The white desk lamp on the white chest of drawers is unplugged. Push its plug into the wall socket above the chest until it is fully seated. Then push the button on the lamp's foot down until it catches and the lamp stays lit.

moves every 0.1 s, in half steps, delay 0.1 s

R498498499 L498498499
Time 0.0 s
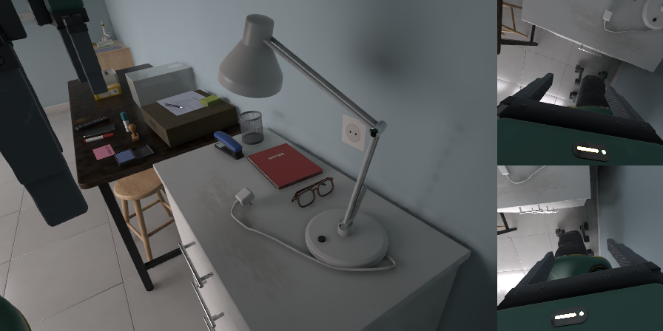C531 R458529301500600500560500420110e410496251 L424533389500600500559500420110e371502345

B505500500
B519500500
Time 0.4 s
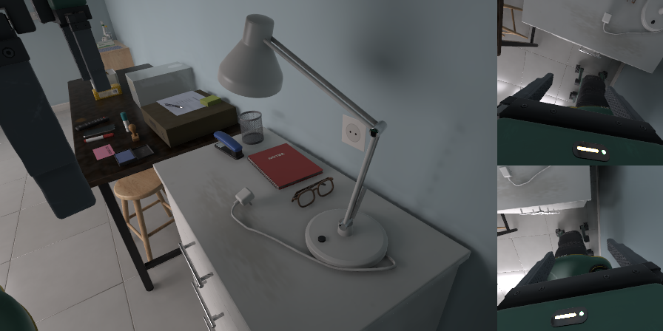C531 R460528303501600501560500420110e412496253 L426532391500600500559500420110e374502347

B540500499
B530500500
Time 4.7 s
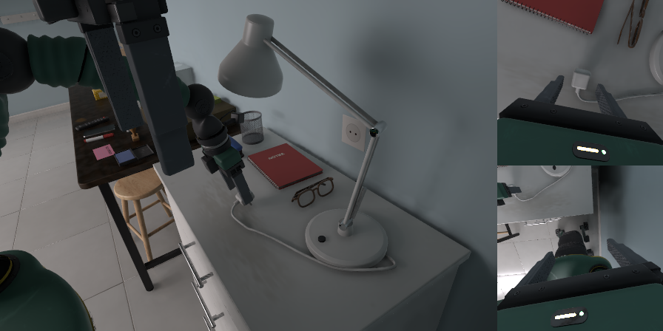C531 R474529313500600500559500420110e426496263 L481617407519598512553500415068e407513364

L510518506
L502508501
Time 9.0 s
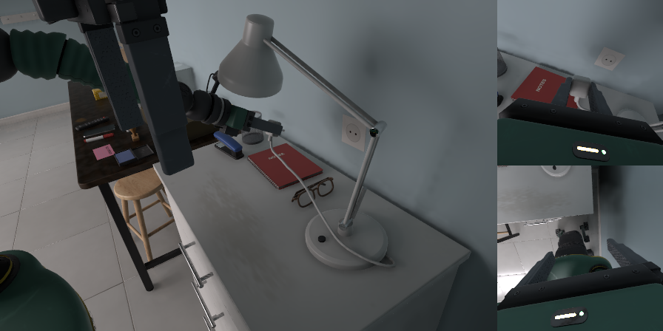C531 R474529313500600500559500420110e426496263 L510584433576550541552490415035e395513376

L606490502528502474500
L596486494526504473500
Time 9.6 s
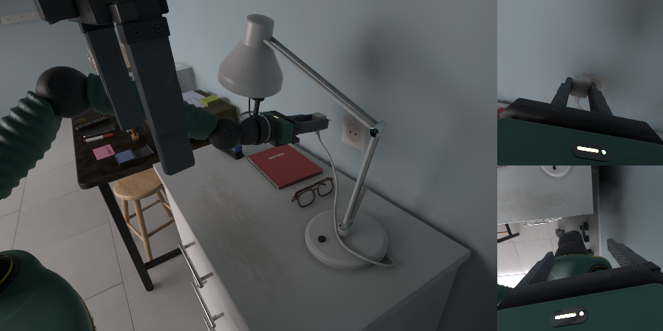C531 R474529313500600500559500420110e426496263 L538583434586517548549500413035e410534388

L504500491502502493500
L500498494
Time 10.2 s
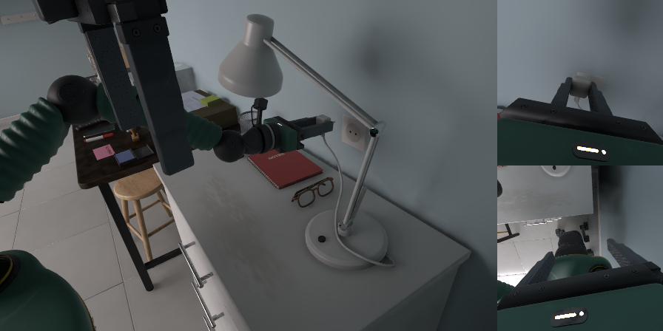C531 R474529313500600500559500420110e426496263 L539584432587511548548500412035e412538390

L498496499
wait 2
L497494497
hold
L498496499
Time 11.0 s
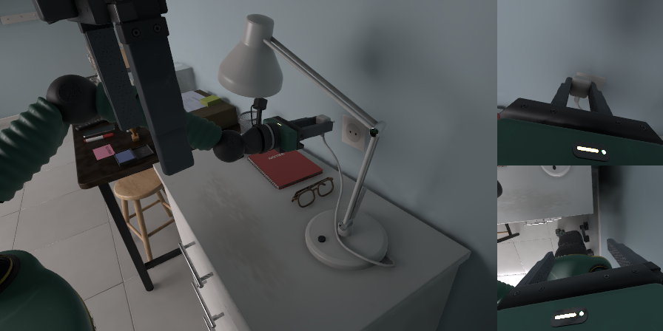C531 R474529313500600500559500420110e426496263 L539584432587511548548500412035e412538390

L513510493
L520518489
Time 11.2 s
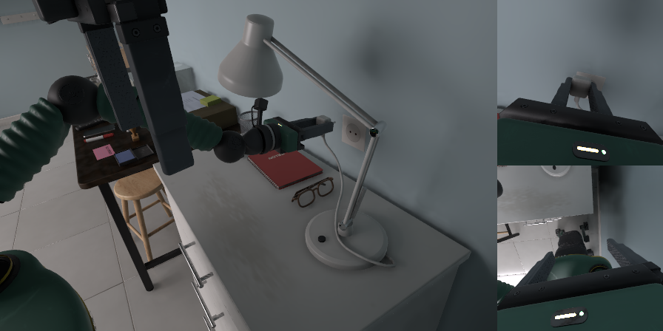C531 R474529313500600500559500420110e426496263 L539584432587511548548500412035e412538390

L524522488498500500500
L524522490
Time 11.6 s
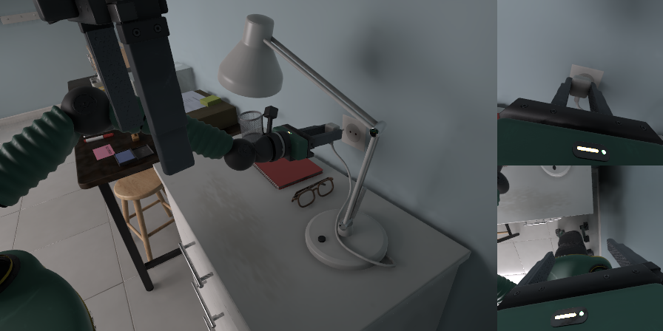C531 R474529313500600500559500420110e426496263 L545590430587512548548500412035e417543388

L523518494
L520510497
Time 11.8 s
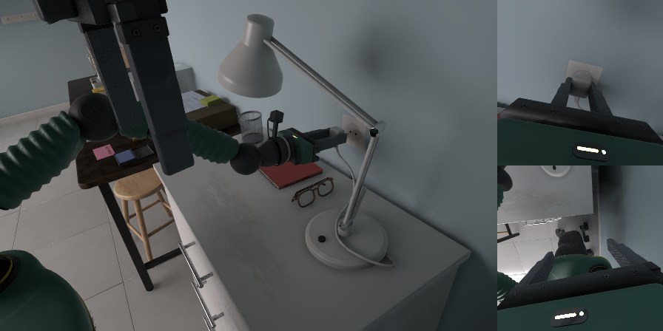C531 R474529313500600500559500420110e426496263 L548592429587512548548500412035e419547387

L515502500
L509496502
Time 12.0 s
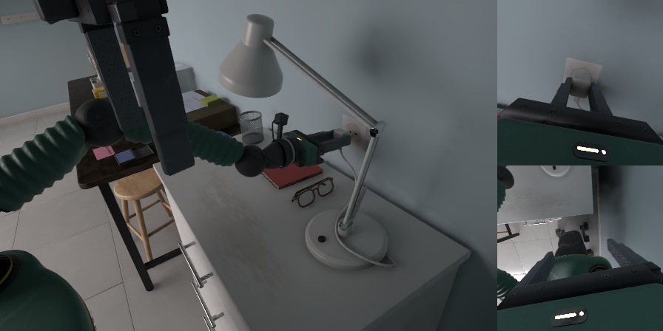C531 R474529313500600500559500420110e426496263 L550594429587512548548500412035e421549387

L507494502
L507494504
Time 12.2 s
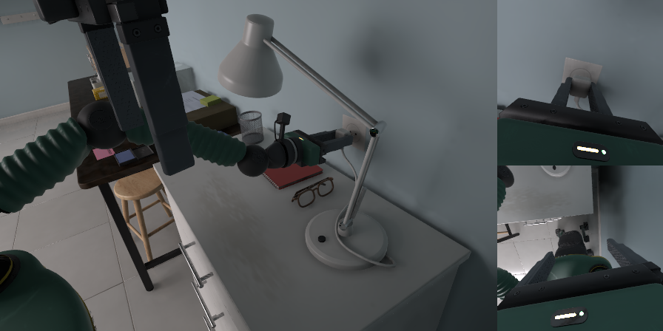C531 R474529313500600500559500420110e426496263 L551594429587512548548500412035e422551386

L507496504
L507498504
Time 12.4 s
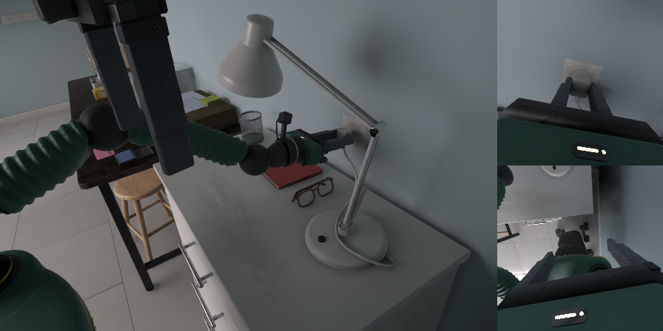C531 R474529313500600500559500420110e426496263 L553593430587512548548500412035e423552386

L509498504
L509496504
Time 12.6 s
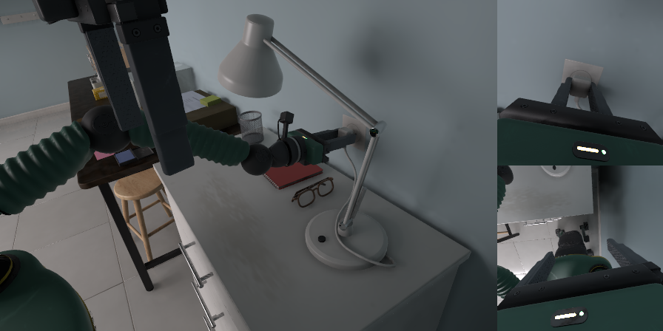C531 R474529313500600500559500420110e426496263 L553594431587511548548500412035e424553385

hold
hold
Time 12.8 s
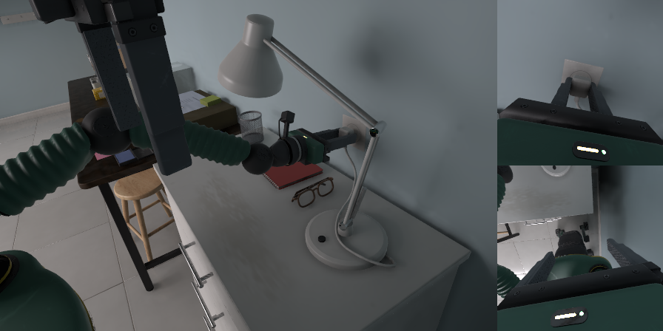C531 R474529313500600500559500420110e426496263 L554594431587512548548500412035e424554385

hold
L509496504
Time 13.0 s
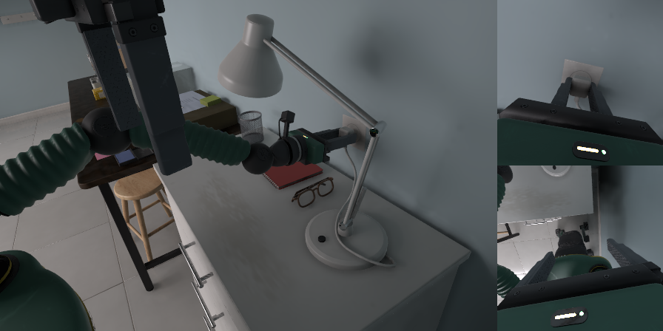C531 R474529313500600500559500420110e426496263 L554594431587512548548500412035e424554385

L514496507
L517496508
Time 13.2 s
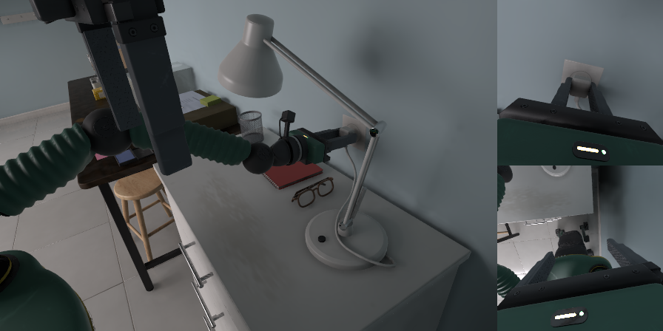C531 R474529313500600500559500420110e426496263 L554594431587512548548500412035e424554385

L515496509
L517496508
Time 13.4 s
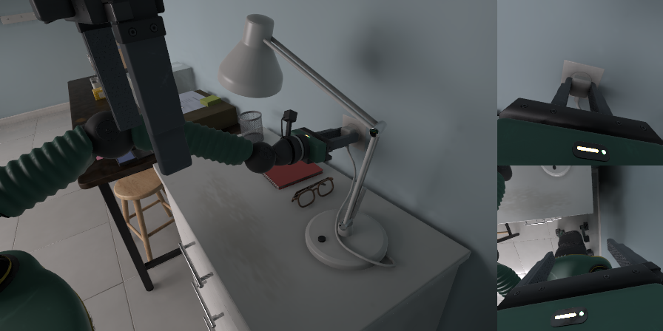C531 R474529313500600500559500420110e426496263 L555594432587512548548500412035e425555384

L521496511
L524496512
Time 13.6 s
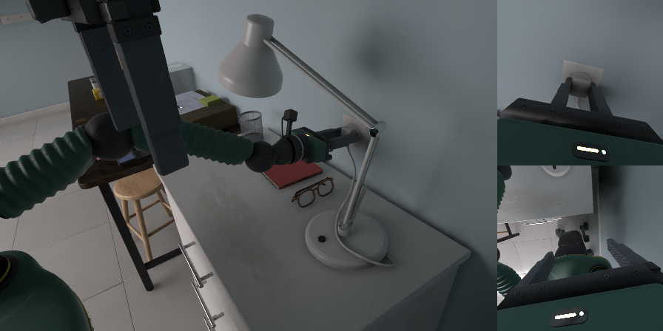C531 R473529313500600500559500420110e426496263 L555594432587512548548500412035e426556384

L526496514
L524496512
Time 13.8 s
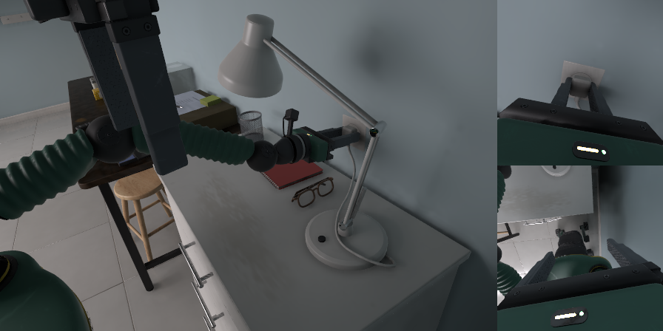C531 R473529313500600500559500420110e426496263 L556594432587512548548499412035e427557383

hold
hold
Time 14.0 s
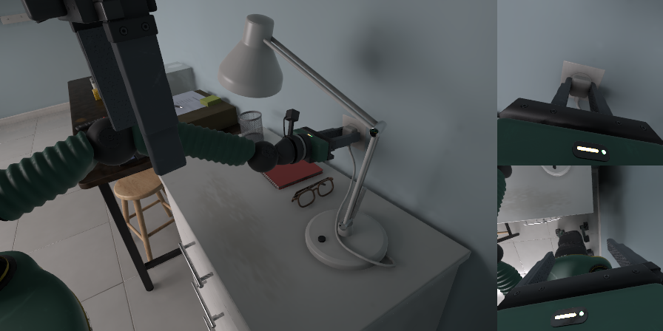C531 R473529313501600500559500420110e426496263 L556594432587512548549499413035e427558383

hold
L512496507
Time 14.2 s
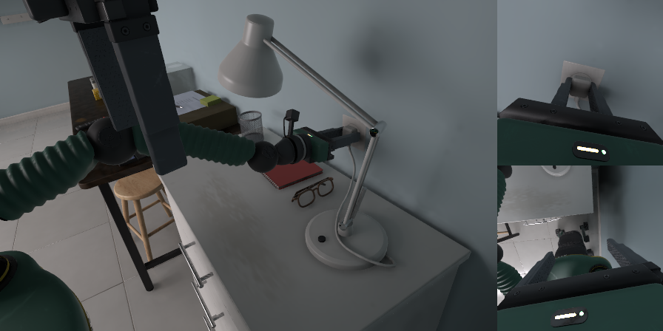C531 R473529313501600500559500420110e426496263 L557594432587512548549499413035e427558383

L505496503
L500496500
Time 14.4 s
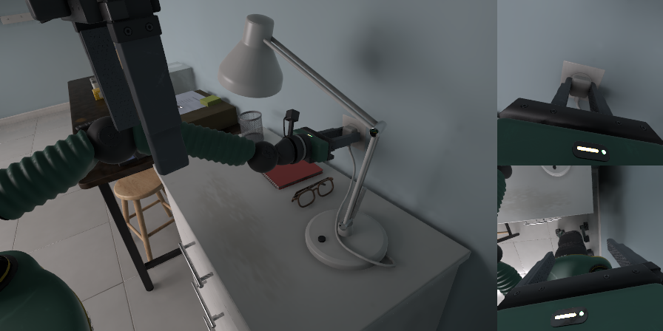C531 R473529313500600500559500420110e426496263 L557594432587512548549499413035e427558383

L495496497
L495496495
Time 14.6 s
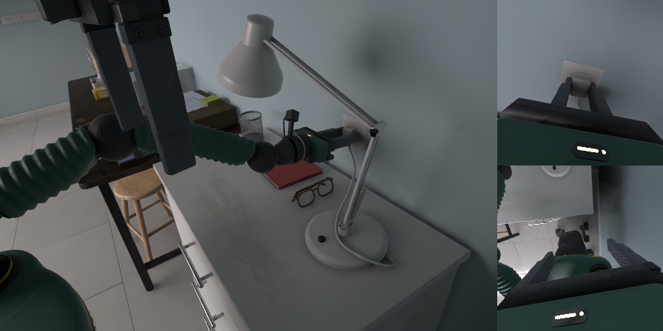C531 R474529313500600500559500420110e426496263 L557594432587512548548500412035e426556384

hold
hold
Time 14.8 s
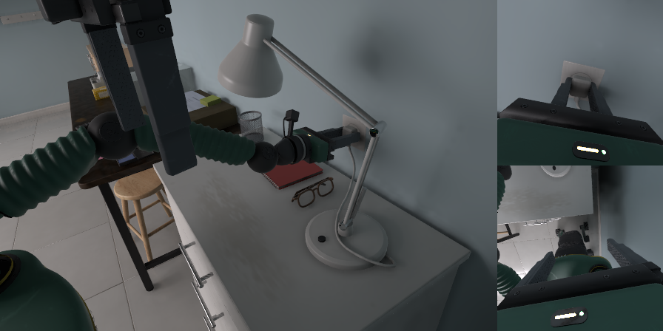C531 R475529313500600500559500420110e426496263 L557594432587512548548500412035e426556384

L495494497
hold
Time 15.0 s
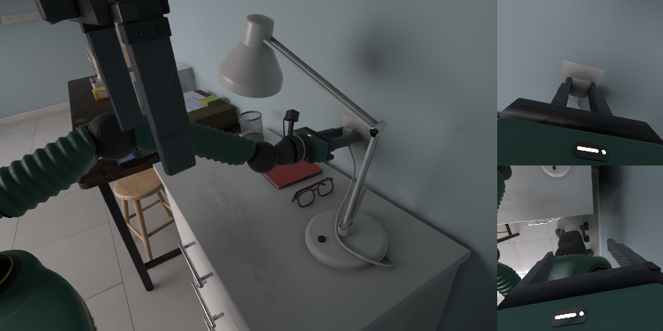C531 R474529313500600500559500420110e426496263 L557594432587512548548500412035e426556384

hold
hold
R507516511500500500460 L495494497500500500526
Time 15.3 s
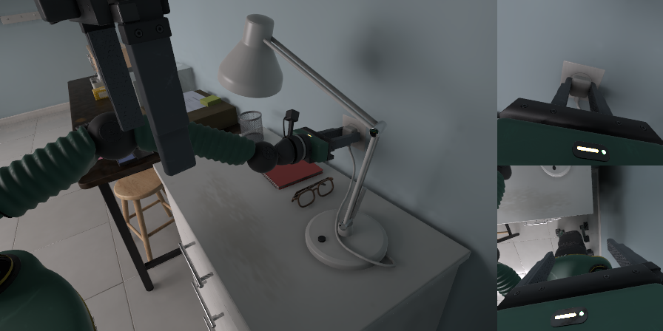C531 R474529313500600500559500420110e426496263 L557594432587512548548500412035e426556384

R519536524500500500460
R533558539501500498460
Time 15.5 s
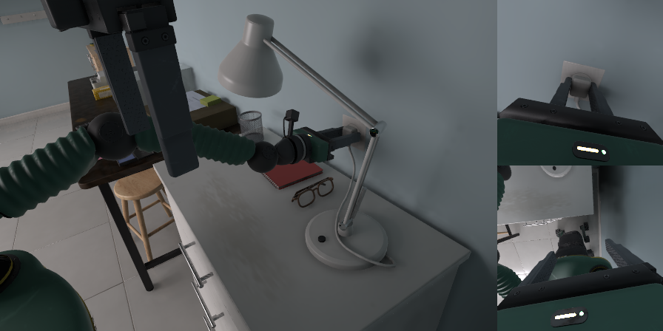C531 R476532315500600500559500420096e426496263 L556593432587512548548500412045e426556384

R542572549503500495460 L494496500
R547578554504500493460 L484498494
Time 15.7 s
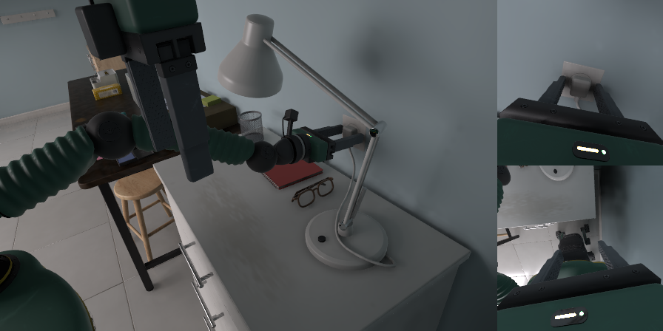C531 R480539319501600500559500420068e428497265 L556593432587512548548500412061e426556384

R547578556508500492460 L472498489
R547578556510500489460 L458492488
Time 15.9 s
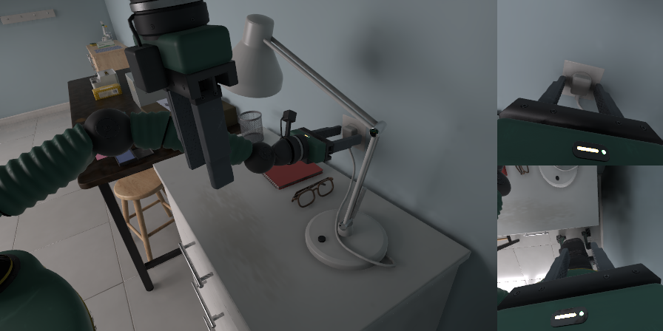C531 R485547325503600501559500419039e431497267 L554593431587512548548500412061e425554384

R549578556511500487469 L446488491
R549578556511500485500 L440486499
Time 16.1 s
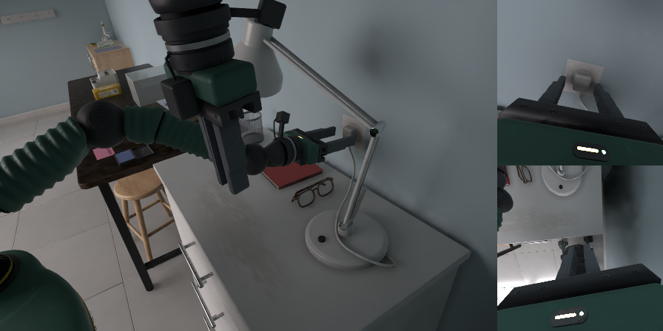C531 R490556331506600505559500419010e433498270 L549593430587512548548500412061e422550386

R549578556511500485500 L441486505
R549580556511498487500 L443484510
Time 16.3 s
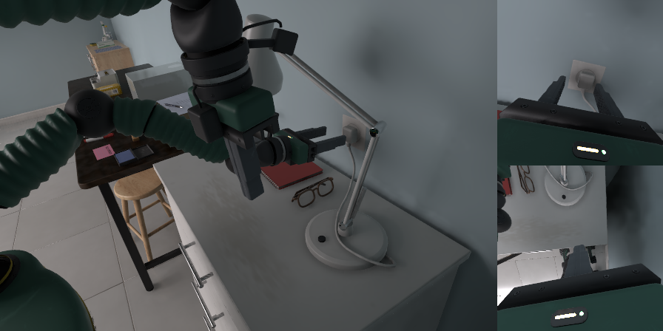C531 R494562336510599507559500419000e436498272 L545592430587512548548500412061e418545388

R550578557511498487500 L444482514
R550578557511500487500 L445480518
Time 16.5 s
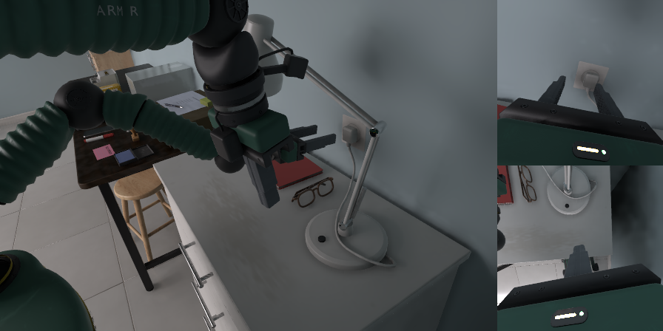C531 R501573343515598511560500420000e439500275 L537590431587512548548500412061e413541390

R549578556511500487500 L448480522
R549578554509500487500 L455482520
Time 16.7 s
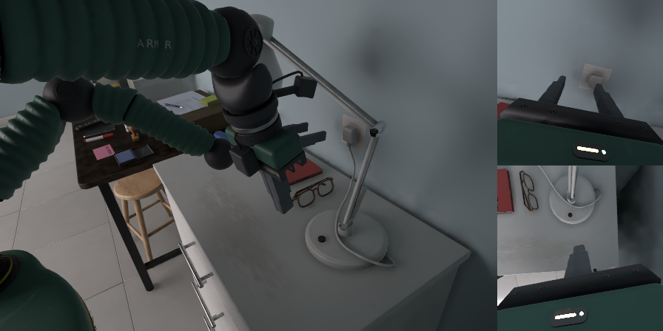C531 R507582349519597514560500420000e443501279 L532589433587512548548500412061e409537391

R549576556509500487500 L465484517
R549578556 L474488513
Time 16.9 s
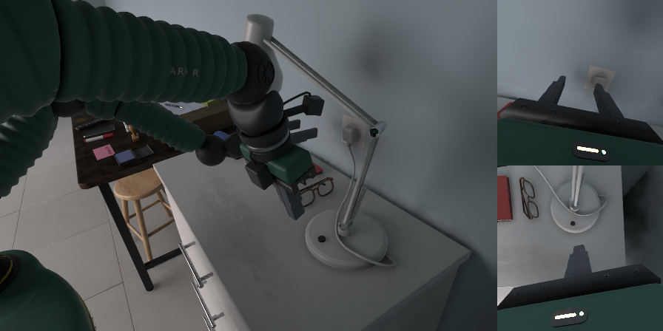C531 R511588353522596516560500420000e447504283 L528588435587512548548500412061e405535392

R548576552 L482490509
R542568545503500497500
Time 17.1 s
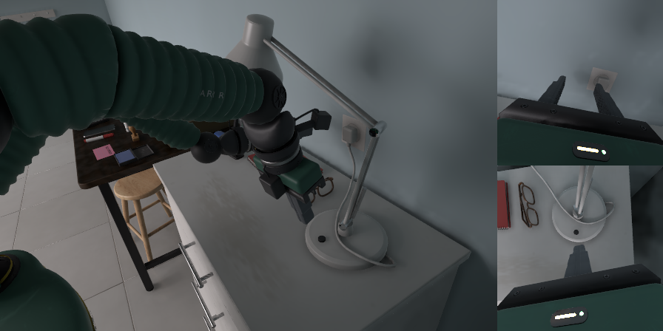C531 R516597359524595518560500420000e452508289 L525586437587512548548500412061e403533393

R534554537
R523538527
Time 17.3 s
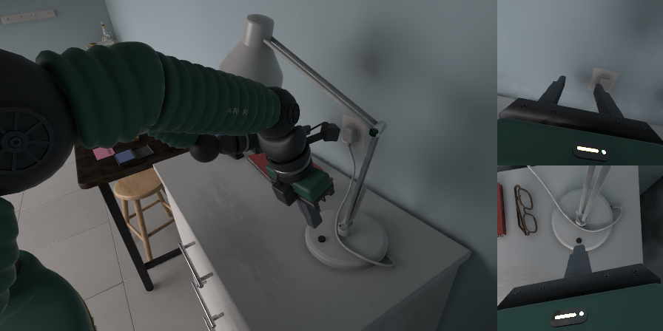C531 R521606365525595518560500420000e457513294 L524586438587512548548499412061e402533393

R517524518 L497494497
R508510508
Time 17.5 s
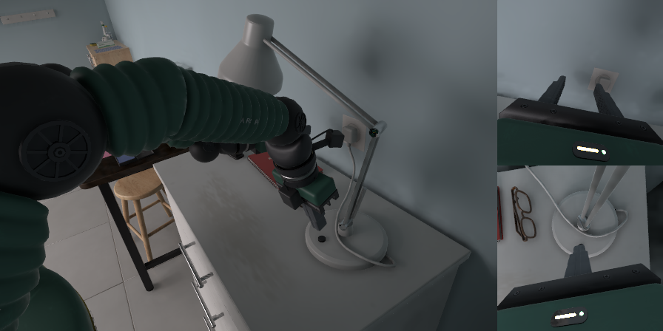C531 R524610368525595519560500420000e460517297 L524586438587512548548500412061e402533393

hold
hold
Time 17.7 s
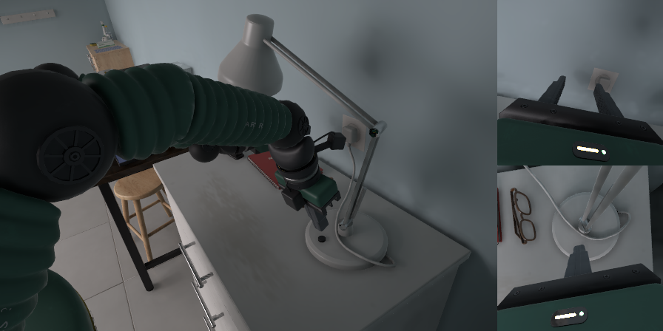C531 R524611369525595519560500420000e461518299 L524586438587512548548500412061e402532393

R500496498
hold
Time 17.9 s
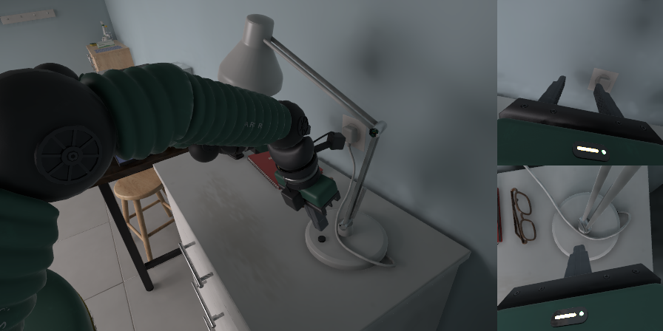C531 R524611369526595519560500420000e461518299 L524586437587512548548500412061e402532393

hold
R500496498 L501496498
R499494496 L501496498
hold
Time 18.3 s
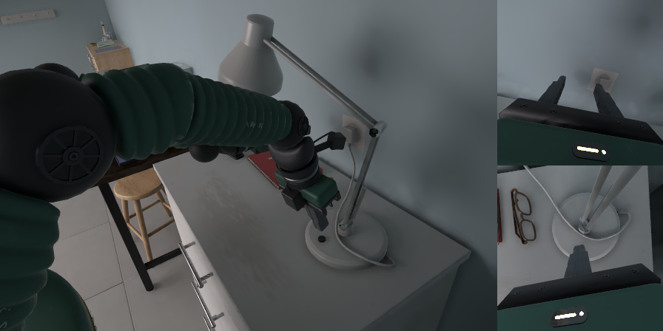C531 R525611369526595519560500420000e461518299 L524586438587512548548500412061e402532393

hold
hold
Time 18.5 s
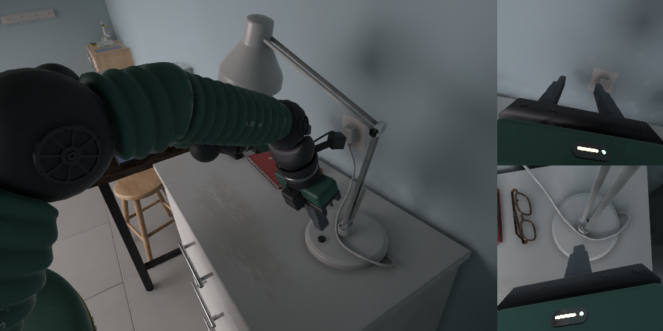C531 R525611369526595519560500420000e461518298 L524586437587512548548500412061e402532393

R507516502
R512534507
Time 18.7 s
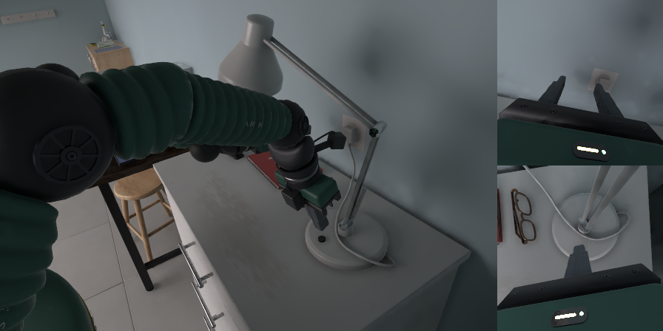C531 R525611369526595519560500420000e461518298 L524586437587512548548500412061e402533393

R512534505
R505524503
